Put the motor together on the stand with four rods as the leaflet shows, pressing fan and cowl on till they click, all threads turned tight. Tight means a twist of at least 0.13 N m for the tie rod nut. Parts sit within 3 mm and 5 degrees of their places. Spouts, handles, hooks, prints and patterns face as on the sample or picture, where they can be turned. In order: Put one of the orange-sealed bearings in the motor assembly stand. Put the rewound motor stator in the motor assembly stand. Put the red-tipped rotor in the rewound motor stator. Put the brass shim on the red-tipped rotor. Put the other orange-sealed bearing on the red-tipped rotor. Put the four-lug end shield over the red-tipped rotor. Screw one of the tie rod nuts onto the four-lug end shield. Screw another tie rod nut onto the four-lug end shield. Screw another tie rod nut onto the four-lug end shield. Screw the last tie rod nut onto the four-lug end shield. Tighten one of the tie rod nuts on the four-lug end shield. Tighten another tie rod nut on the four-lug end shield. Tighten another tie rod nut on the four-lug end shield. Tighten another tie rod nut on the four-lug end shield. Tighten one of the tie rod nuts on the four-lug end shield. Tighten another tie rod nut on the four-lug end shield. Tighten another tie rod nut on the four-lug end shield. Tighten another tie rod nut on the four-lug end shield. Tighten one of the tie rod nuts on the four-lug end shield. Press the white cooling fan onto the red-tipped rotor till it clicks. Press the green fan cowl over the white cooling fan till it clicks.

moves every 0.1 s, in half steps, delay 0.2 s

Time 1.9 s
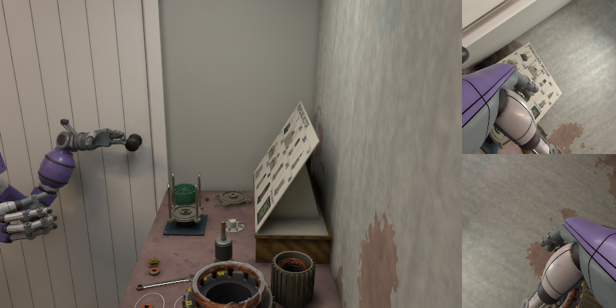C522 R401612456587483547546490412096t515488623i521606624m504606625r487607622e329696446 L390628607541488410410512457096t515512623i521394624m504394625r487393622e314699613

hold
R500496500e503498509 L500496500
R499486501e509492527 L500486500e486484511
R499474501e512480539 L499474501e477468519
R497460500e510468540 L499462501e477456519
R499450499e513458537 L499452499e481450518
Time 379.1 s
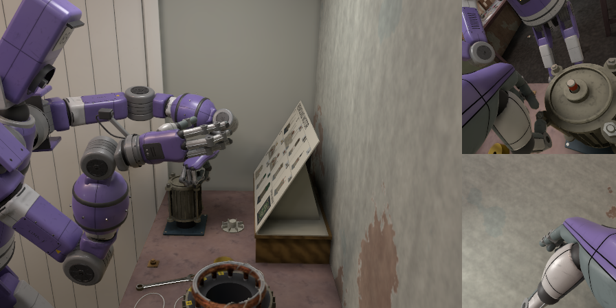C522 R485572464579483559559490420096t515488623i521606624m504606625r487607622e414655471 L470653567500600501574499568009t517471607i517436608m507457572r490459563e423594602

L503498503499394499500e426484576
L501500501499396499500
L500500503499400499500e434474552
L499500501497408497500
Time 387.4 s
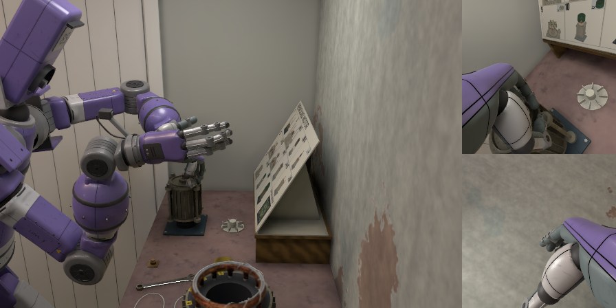C522 R485572464579483559559490420096t515488623i521606624m504606625r487607622e414655472 L469653569500600501460501408006t518468606i518438608m507457574r490460566e419591607

L500506500500498500500t500503500i500505500e502492496
Li500505500
L500504500499498501500t500497498i500503498
Li501503498m500500499r500500499
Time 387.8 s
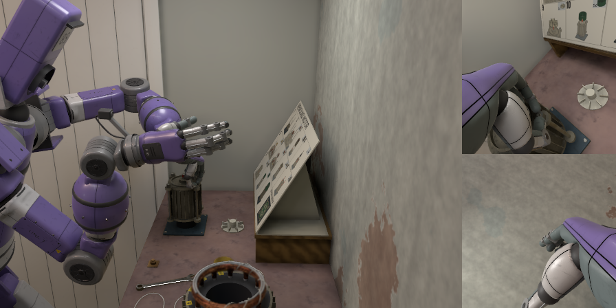C522 R485572464579482559559490419096t515488623i521606624m504606625r487607622e414655472 L469653568501600501462501408002t518468607i518444608m507457574r490460566e419589606

Lt501494498i501504498m500500498r500499498
Li501506497r500500497
L500502500500504500500t500495498m500500498r500500497
L501502501500522500500t500494497i501507496m500500498r500500498
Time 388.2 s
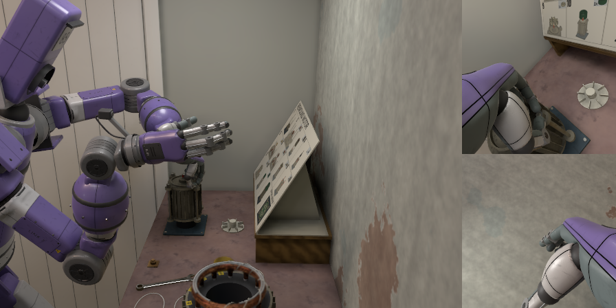C522 R485572464579482559559490420096t515488623i521606624m504606625r487607622e414655472 L469654568500600500462500407001t518466606i519443608m507457572r490459565e419589606

L501502501500546500500i501508496
L501502501500574500500e462490544
L504502502500594500500t501492496i502509495m500499498r500499499
L503502500500604500500
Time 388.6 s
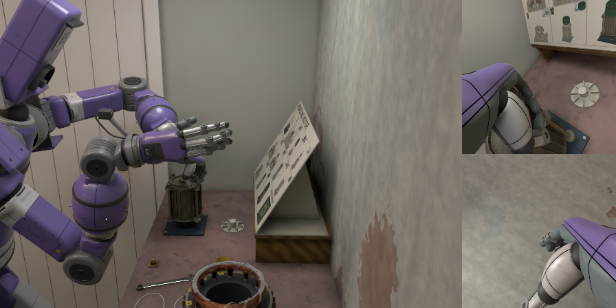C522 R485572464579482559559490420096t515488623i521606624m504606625r487607622e414655472 L469654568500600500442500419001t518466606i518443608m507457570r490459562e417589609

L503502500500602500500t501491495i502510494e430502563
L503502500501586499500
L503500500501566499500t500490495i502511494r500500499
L503500500500548500500
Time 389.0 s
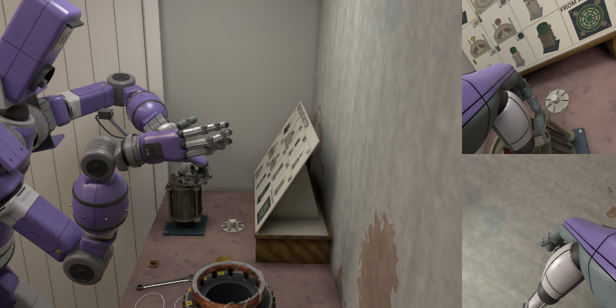C522 R485572464579483559559490420096t515488623i521606624m504606625r487607622e414655472 L470654569500600500402500478001t518466606i518443608m507456568r490459561e404588622

L503500500500538500500t501489494i503512493m500500499r500500499
L500502500500534500500e487494507
L500502500500532500500t501487493i503513492m500500499r500500499
L500502500500532500500
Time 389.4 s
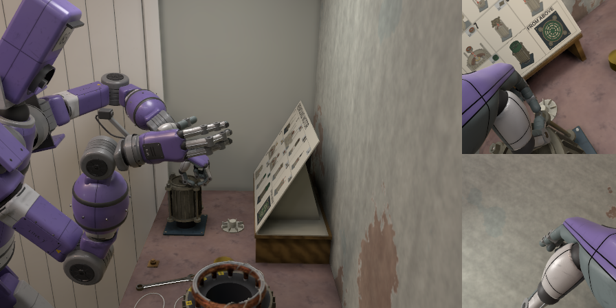C522 R485572464579482559559490420096t515488623i521606624m504606625r487607622e414655472 L470654568500600501401500513001t518466606i518444608m507456568r490459560e398589627

L500502500500534500500t501486492i503514490m500500499
L500502500500534500500
L500502500500532500500t501485492i503516490m500500499r500500499
L500502500500534500500
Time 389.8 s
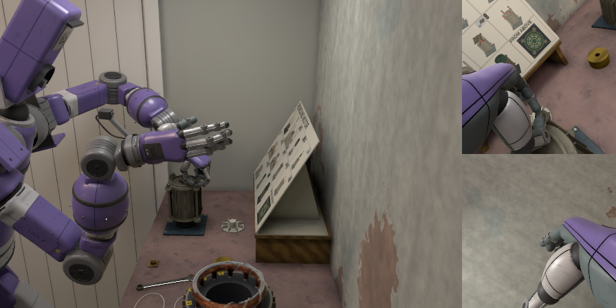C522 R485572464579483559559490420096t515488623i521606624m504606625r487607622e414655472 L470654568500600501407500537001t518466606i519443608m507456567r490459560e395588628

L500502500501534501500t501484491i503516489m500500499r500499499
L500502500501534501500
L500502500500534500500t501483490i503517488
L500502500500534500500
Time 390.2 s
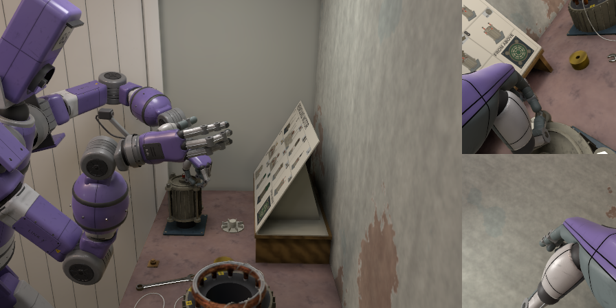C522 R485572464579482559559490419096t515488623i521606624m504606625r487607622e414655472 L470654568500600501419499558001t518466607i519444608m507456566r490458558e395588629

L500502500500530500500t501482489i504518487m500500499r500500499
L500502500500520500500
Lt501481488i504519486
Lt502480487m500500499
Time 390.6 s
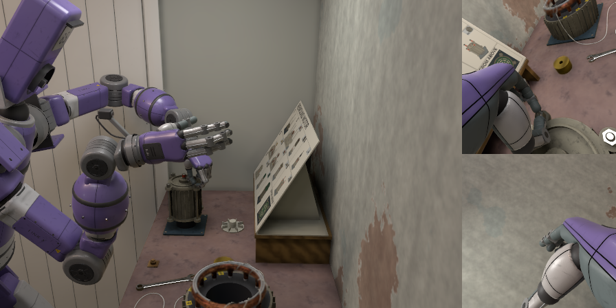C522 R485572464579483559559490420096t515488623i521606624m504606625r487607622e414655472 L470654568500600500434500575001t518466607i519444608m507456565r490458558e396590628

Li505520485r500500499
L500502500500502500500
L500502500501514499500t502479486i505521484m500499499r500499499e507500496
L500502500500528500500
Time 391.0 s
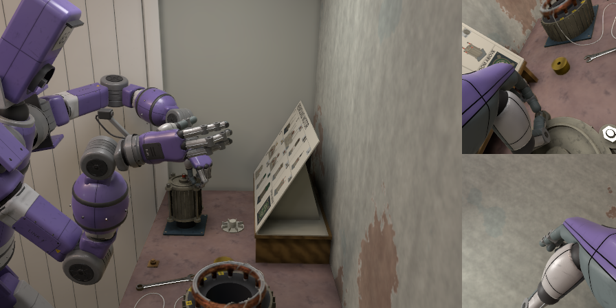C522 R485572464579482559559490420096t515488623i521606624m504606625r487607622e414655472 L470654568500600500435500576001t518466607i518444608m507456564r490458557e397590628

L500502500500534500500
L500502500500534500500
L500502500500534500500
L500502500500532500500
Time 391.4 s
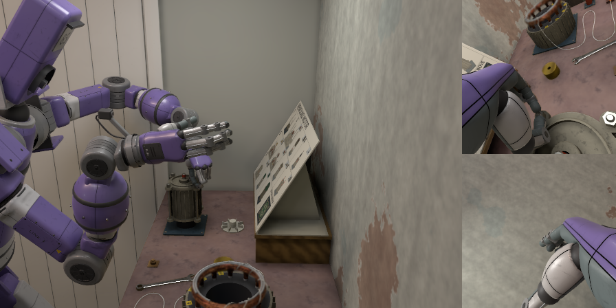C522 R485572464579483559559490420096t515488623i521606624m504606625r487607622e414655472 L470654568500600500451500587002t518466607i518443608m507455563r490457556e398592627

L500502500500522500500
hold
hold
L500502500
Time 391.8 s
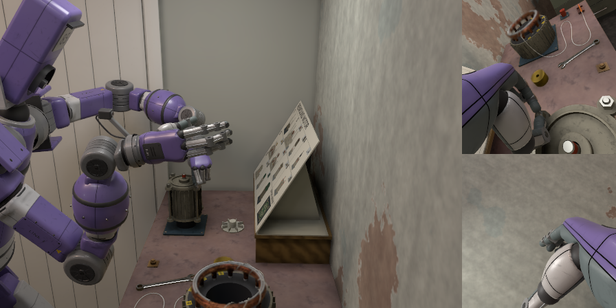C522 R485572464579482559559490419096t515488623i521606624m504606625r487607622e414655472 L470654567500600500469500595002t518466607i518443608m507455563r490457556e401594625

L500502500500502500500
L500502500500514500500e506496494
L500502500500526500500
L500502500501534499500t501478486i505522483m500500499
L500502500500534500500
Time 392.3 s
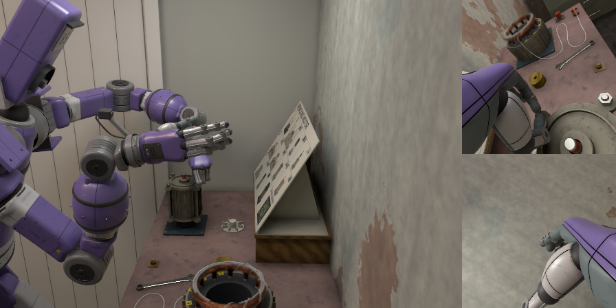C522 R485572464579482559559490419096t515488623i521606624m504606625r487607622e414655472 L470654567500600500475500597002t518466607i518443608m507455563r490457556e402594624

L500502500500534500500
L500502500500532500500
L500502500500522500500
hold
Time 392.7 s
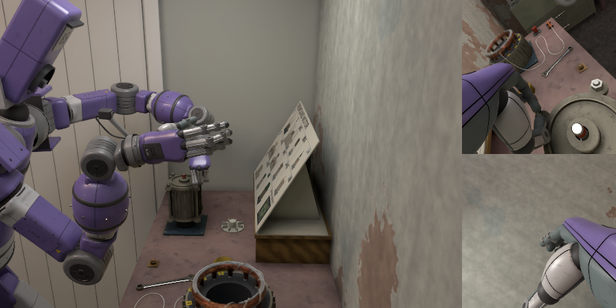C522 R485572464579483559559490419096t515488623i521606624m504606625r487607622e414655472 L470654567500600500500500600002t518466607i519443608m507455562r490457556e407595621

hold
hold
hold
L500502500500514500500
L500502500500528500500
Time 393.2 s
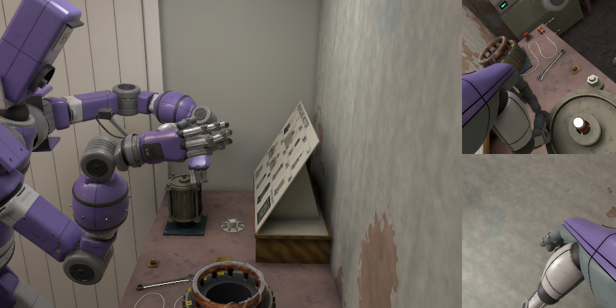C522 R485572464579482559559490420096t515488623i521606624m504606625r487607622e414655472 L470654567500600500507500600002t518466607i519443608m507455562r490457556e409596619

L500502500501534501500e523498475
L500502500503534500500
L500502500501534499500
L500502500500534500500
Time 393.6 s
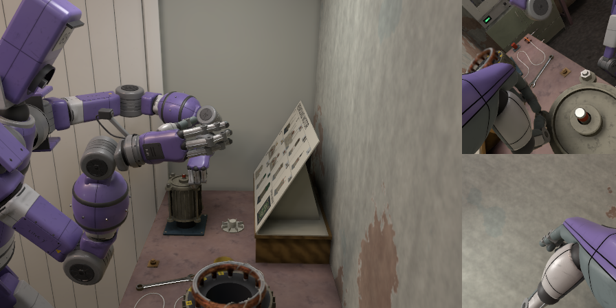C522 R485572464579483559559490419096t515488623i521606624m504606625r487607622e414655472 L470654567500600500526500597002t518466607i518443608m507455562r490457556e412596616

L500502500500522500500
hold
hold
hold
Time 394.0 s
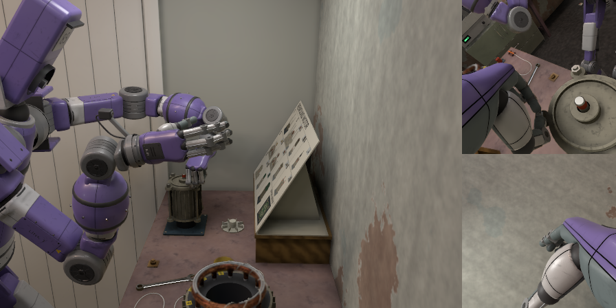C522 R485572464579482559559490419096t515488623i521606624m504606625r487607622e414655472 L470654567500600500543500590002t519466607i518443608m507455562r490457556e416597611

Lt501480487i505520485
L499500501t500490495i502510494
Lt500501500i500500501
L500498500i500499500
L500488500t500502500i500498500
L500478503500498500500t500503500i500497500
L496460504500488500500t500505500i499494499m500501502r500501502
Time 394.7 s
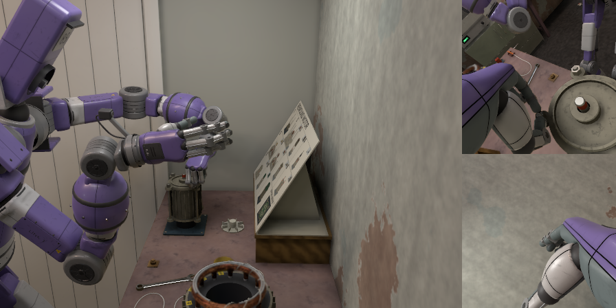C522 R485572464579482559559490420096t515488623i521606624m504606625r487607622e414655472 L470653567500600500543499590003t518467607i518443609m507455562r490457556e416597611

L493452507500472500500i499493499m500501507r500501505e475472529
L485466517500446500500t499502500m500502507r500501505e446474554
L480486525500422500500t499500500m499501507r500501505e423484570
L477496528499412499500m499500505r500501504e410490571
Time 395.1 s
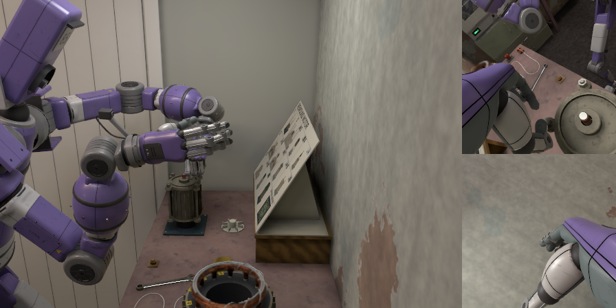C522 R485572464579482559559490420096t515488623i521606624m504606625r487607622e414655472 L469645568500600501529499596011t518472607i518436608m507456567r490458559e413593614

L475498529499408499500r500502504e406494564
L475498526499410499500m500500502r500501503e411492551
L475500526497410500500e417490540
L475500526497408500500i500501500m500500501
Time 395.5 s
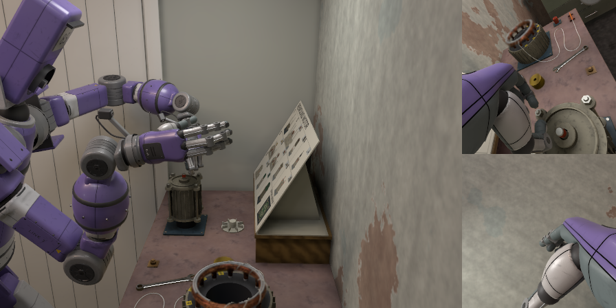C522 R485572464579483559559490420096t515488623i521606624m504606625r487607622e414655472 L464644574500600501465499594011t517472607i517434608m506457573r490460565e395590629

L475500523500410500500
L475502523500410500500
L478500526500408500500
L478498529499408499500
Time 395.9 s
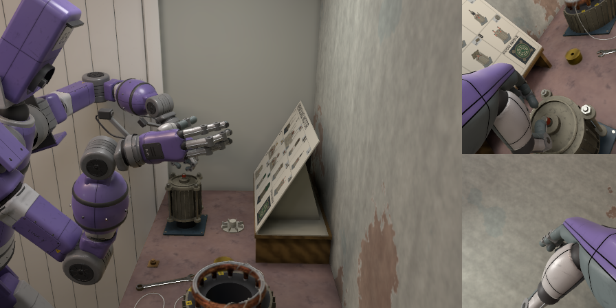C522 R485572464579482559559490420096t515488623i521606624m504606625r487607622e414655472 L458644580500600501414499551011t517472607i517435608m506457574r490460566e379589636

L478498529499408499500
L478500529500406500500e524488494
L478500526500408500500e539484485
L480504525501414501500e547488483
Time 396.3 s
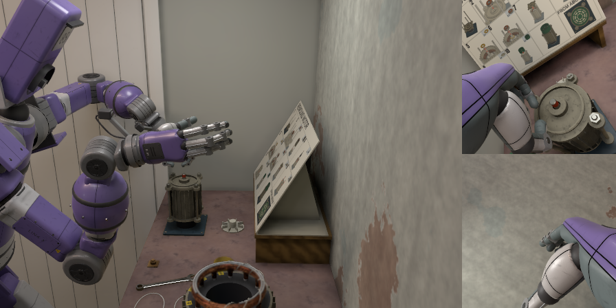C522 R485572464579482559559490420096t515488623i521606624m504606625r487607622e414655472 L453644586500600500401500486010t517472607i517435608m506457574r490460566e375590637

L481512524501422501500e550490480
L488526517501448501500
L496536507501478501500
L499534501501492501500
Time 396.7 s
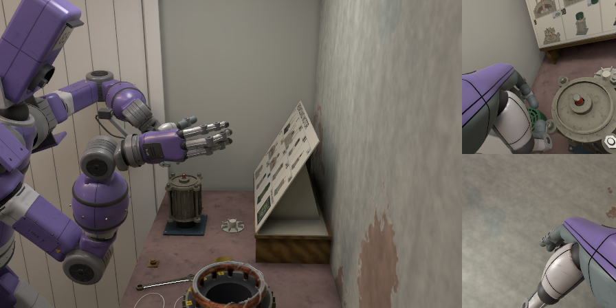C522 R485572464579482559558490419096t515488623i521606624m504606625r487607622e414655472 L449646591501600500426501433010t517472607i517435608m506457574r490460566e383587634

L500526500
L500516500
hold
hold
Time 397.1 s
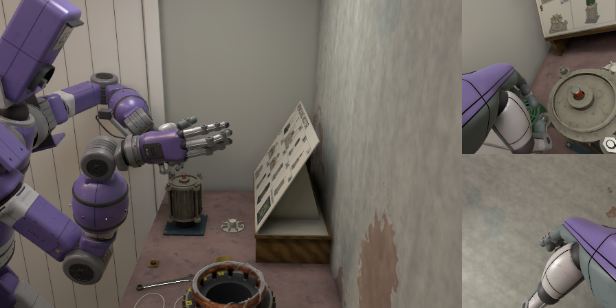C522 R485572464579483559559490420096t515488623i521606624m504606625r487607622e414655472 L448652591500600501430500429010t517472607i517435608m506457574r490460566e387589633

hold
L500502500t500495500i501505500
L500504500500498500500
L500506500i501505500
L499506499500498500500i500505500
L499506499499496501500t500503499i500505500
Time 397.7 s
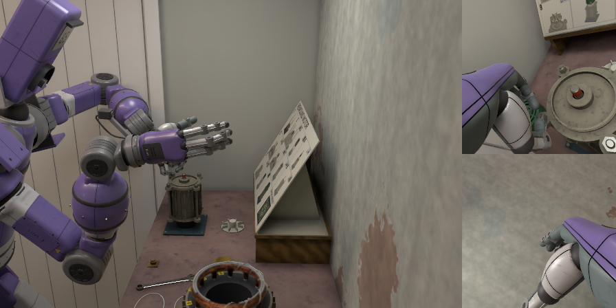C522 R485572464579482559559490420096t515488623i521606624m504606625r487607622e414655472 L448653591500600501430501428005t517468607i518438608m506457574r490460566e387590633

Li500505500
L500502500t501498498i501504498
L500502500t501487495i502511493m500500498r500500498
Lt502479489i504517487m500500497r500500497
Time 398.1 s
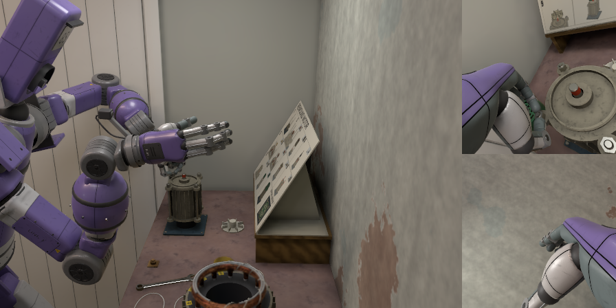C522 R485572464579483559559490420096t515488623i521606624m504606625r487607622e414655472 L448654591500600500432500427004t517469606i518443608m506457574r490460566e388590633

Lt503478488i505520485m500500497
Lt503477487i505522484m500500497r500500497
L500502500500506500500t503477486m500500497r500500497
L500502500500524500500i505522483m500500497
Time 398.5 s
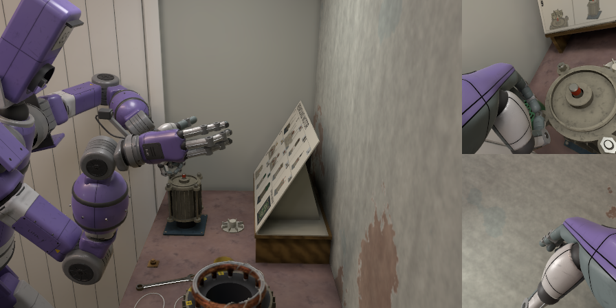C522 R485572464579482559559490420096t515488623i521606624m504606625r487607622e414655472 L448654591500600500432500427001t518466606i518443608m506457571r490460563e388590633

L501504501500550500500m500500497r500499497
L503504500500576500500
L503504500500592500500m500500497r500499497
L501504499500598500500
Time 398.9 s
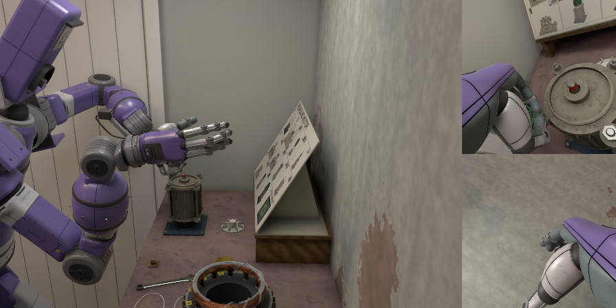C522 R485572464579482559559490420096t515488623i521606624m504606625r487607622e414655472 L448654591500600500419500441001t518466606i519443609m506457567r490459560e382591635

L501504499499594499500
L501504499499578499500m500499498r500499498
L501502499501560499500
L501502499501546499500
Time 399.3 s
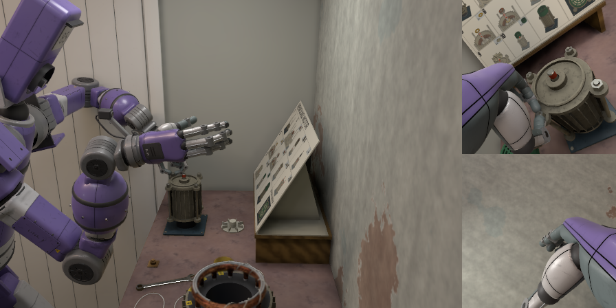C522 R485572464579483559559490420096t515488623i521606624m504606625r487607622e414655472 L449654591499600500400499505001t518466606i519443609m506457565r490458557e366594639

L501502499499538499500
L501502499499534499500
L501502499500534500500
L501502499500534500500
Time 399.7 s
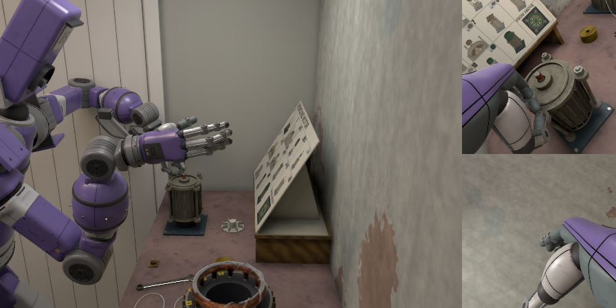C522 R485572464579483559559490420096t515488623i521606624m504606625r487607622e414655472 L449654591500600500409500540001t518466606i519443609m506456563r490457556e364595639

L500502497500534500500
L500502497500534500500e514492500
L500502497500534500500
L500502497500534500500
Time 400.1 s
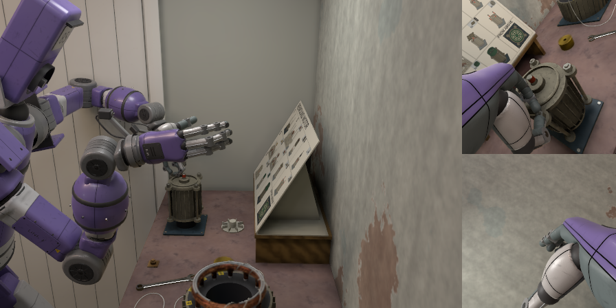C522 R485572464579482559559490420096t515488623i521606624m504606625r487607622e414655472 L449654590500600500421500561001t518466606i519443609m506456563r490457556e366595639

L499502499500534500500
L499502499501534499500
L500504497503534500500
L500504497501534501500
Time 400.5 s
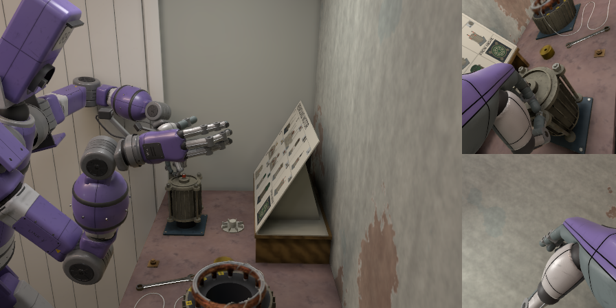C522 R485572464579482559559490420096t515488623i521606624m504606625r487607622e414655472 L449654590500600499439501579001t518466606i519443609m506456563r490457556e369593639

L499502499500532500500
L499502499500518500500
Le507492499
hold
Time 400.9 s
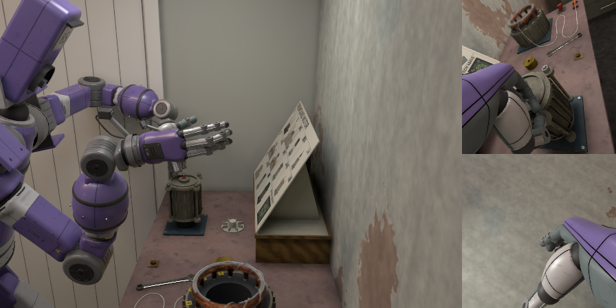C522 R485572464579483559559490419096t515488623i521606624m504606625r487607622e414655472 L449654590500600500460501592001t518466607i519443609m506456563r490457556e374593637

hold
hold
hold
hold
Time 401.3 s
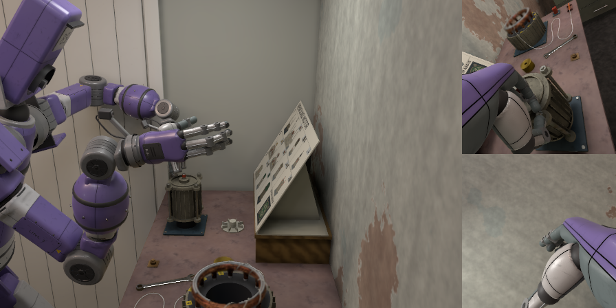C522 R485572464579483559559490420096t515488623i521606624m504606625r487607622e414655472 L449654590500600500462500593001t518466607i519443609m506456563r490457556e375592637

L499502499500514500500
L499504499500528500500
L499504499500534500500
L499502499501536501500
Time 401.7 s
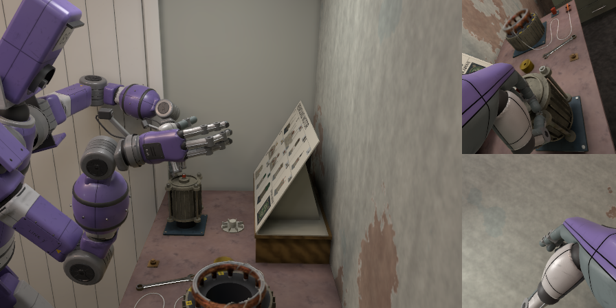C522 R485572464579482559559490420096t515488623i521606624m504606625r487607622e414655472 L449654590500600500466500594001t518466607i519443609m506456563r490457556e376592637

L499504499501534501500
L499504499500532500500
L499502499500520500500
L499502499500508500500
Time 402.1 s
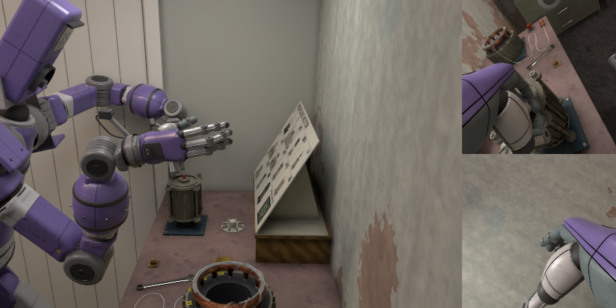C522 R485572464579483559559490419096t515488623i521606624m504606625r487607622e414655472 L449654590500600500491500600001t518466606i519443609m506456563r490457556e382592635

hold
hold
hold
hold
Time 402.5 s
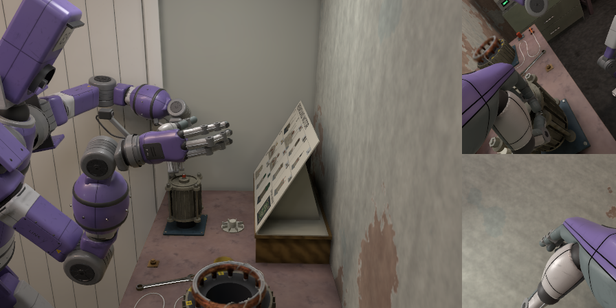C522 R485572464579483559559490420096t515488623i521606624m504606625r487607622e414655472 L449654590500600500500500600001t518466607i519443609m506456563r490457556e384592634

L499504499500514500500
L499504499500528500500
L499504499501534501500e529494487
L499504499501534501500
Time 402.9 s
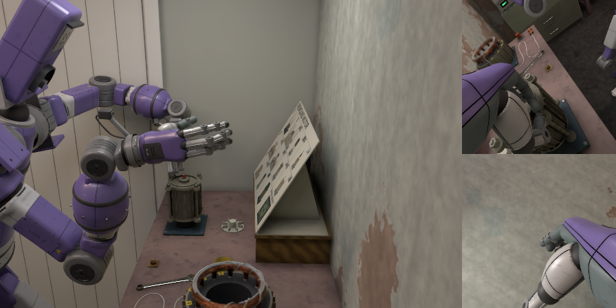C522 R485572464579482559559490420096t515488623i521606624m504606625r487607622e414655472 L449654590500600500504500600001t518466606i519443609m506456563r490457556e385592634

L499504499500534500500
L497504500500534500500
L497504500500520500500
hold
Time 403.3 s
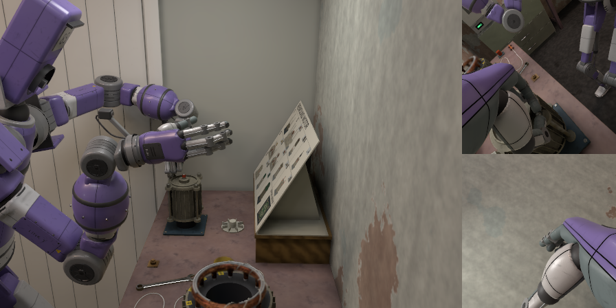C522 R485572464579482559559490419096t515488623i521606624m504606625r487607622e414655472 L449654589500600500528500596001t519466606i519443609m506456563r490457556e391592631

hold
hold
hold
hold
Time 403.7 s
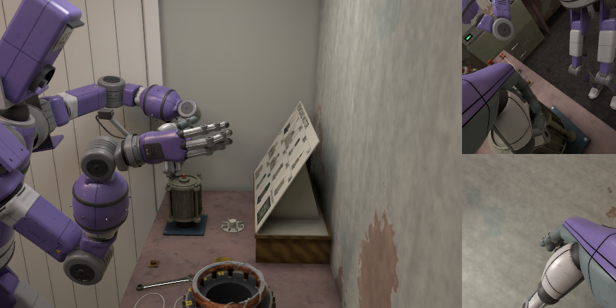C522 R485572464579482559559490420096t515488623i521606624m504606625r487607622e414655472 L449654589500600499537501593001t518466606i519443609m506456563r490457556e393592630

L499504499501516501500t501478485i505522482m500499500r500499500
L499504499501530501500
L497504500500534500500
L497504500501534499500e524496485
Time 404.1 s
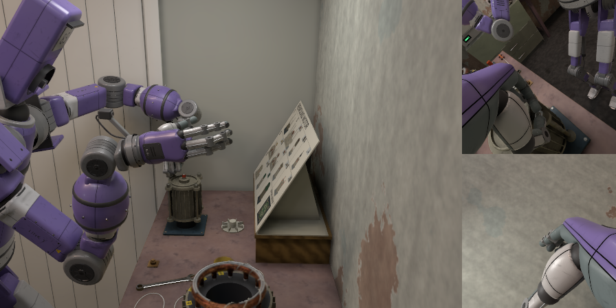C522 R485572464579482559559490420096t515488623i521606624m504606625r487607622e414655472 L449654589500600500541500591001t518466606i519443609m506455563r490457555e395592629

L497504500500534500500
L497502500500534500500
L499504501500522500500
L499504501
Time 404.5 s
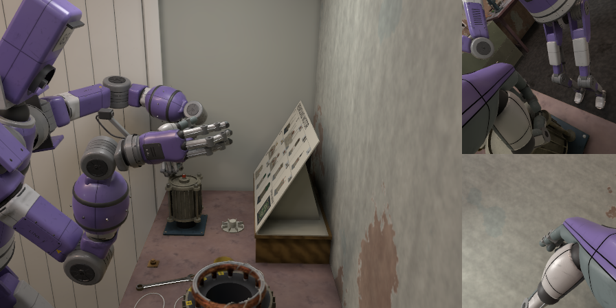C522 R485572464579483559559490419096t515488623i521606624m504606625r487607622e414655472 L449654589500600500562500579002t518466606i518443609m506455563r490457556e399591626

hold
hold
hold
L499502501t500484490i504517488
